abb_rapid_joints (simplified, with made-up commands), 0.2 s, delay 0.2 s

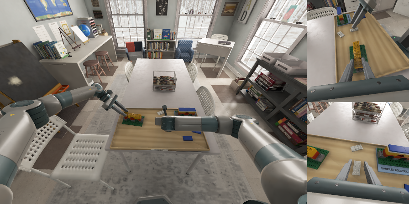R joints 56 32 -87 114 -165 87 90, 635 -131 57, 66 -7 -75, -11 -99 0, 48. L joints 75 31 -96 58 -51 67 -92, 701 151 88, -15 -63 -76, -97 24 0, 30. Torso joints 716. Base. Camera 139 -7 711, 73 -7 -68, -9 -100 0
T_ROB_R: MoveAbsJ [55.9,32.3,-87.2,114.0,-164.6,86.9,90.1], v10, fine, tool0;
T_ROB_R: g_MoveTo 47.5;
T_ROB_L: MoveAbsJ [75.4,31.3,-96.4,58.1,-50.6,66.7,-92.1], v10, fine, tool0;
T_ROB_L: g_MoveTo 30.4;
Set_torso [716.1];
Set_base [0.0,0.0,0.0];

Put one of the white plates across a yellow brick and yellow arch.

T_ROB_R: MoveAbsJ [58.1,31.9,-92.8,112.0,-165.0,84.0,94.4], v150, fine, tool0;
T_ROB_L: MoveAbsJ [75.2,30.9,-96.5,58.1,-50.7,66.5,-92.1], v10, fine, tool0;
T_ROB_L: g_MoveTo 0.2;
Set_base [0.1,0.0,0.0];
